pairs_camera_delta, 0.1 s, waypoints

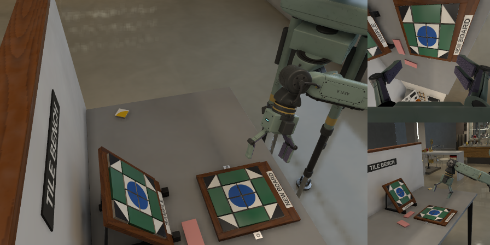R 247 106 911, -22 91 36, 93 8 35, 115. Base. Camera 885, 0 -73 -69

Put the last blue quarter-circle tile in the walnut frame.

position x=+2 y=-4 z=+1 rotation rx=+0.4 ry=+0.2 rz=-0.1 | base forward=+0 left=+0 turn_left=+0.0
